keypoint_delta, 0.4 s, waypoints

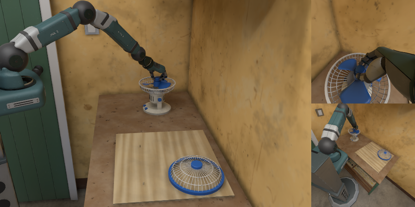R 13 575 1557, -7 85 52, 100 6 4, 25, tips 13 27 124, 24 67 125, 6 66 124. Base. Camera 777, 0 43 90, 100 -1 0

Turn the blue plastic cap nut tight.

R488484543526540393521523440t501499500i500503500m500503500 B500500500
